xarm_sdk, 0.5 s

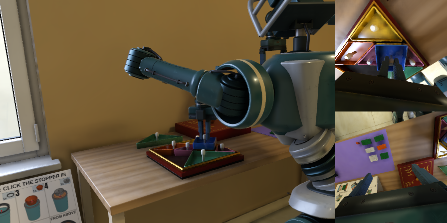R 382 -291 321, 0 0 -100, 0 100 0, 110. L 373 97 79, -1 0 -100, -83 -56 0, 14. Base. Camera -519 725 404, 87 -46 -20, -48 -88 -6
right.set_servo_cartesian([382.3, -290.6, 320.6, 180.0, 0.0, -180.0])
right.set_gripper_position(850)
left.set_servo_cartesian([372.9, 96.8, 79.1, 179.9, 0.4, -55.9])
left.set_gripper_position(108)
base.move(0.0, 0.0, 0.0)

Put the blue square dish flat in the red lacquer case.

right.set_servo_cartesian([382.4, -290.7, 320.5, 180.0, 0.0, -180.0])
left.set_servo_cartesian([372.9, 96.9, 51.2, 179.9, 0.4, -55.9])
left.set_gripper_position(0)
base.move(-0.1, 0.1, 0.0)
